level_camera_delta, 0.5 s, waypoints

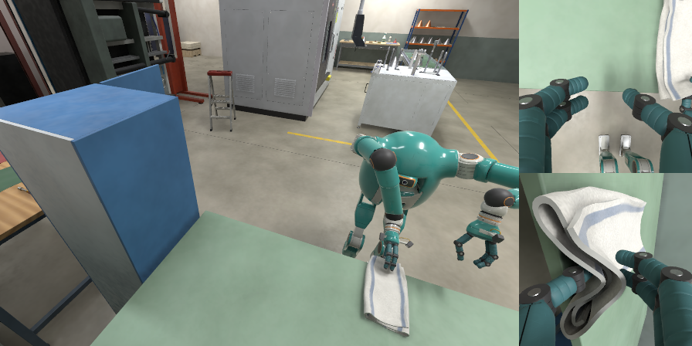R 549 868 575, -33 49 -81, -19 -87 -45, 21, tips 0 -19 146, 12 19 147, -12 18 147. L 766 720 508, -21 90 -38, -92 -6 39, 36, tips 0 27 145, 12 -26 147, -12 -26 147. Base. Camera 1706, 1 57 82, 100 -2 0

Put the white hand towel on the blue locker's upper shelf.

R501507503500500501479t500509500i500490500m500489500 L500500500501500499501t500500501i500500500m500500500 B500500500
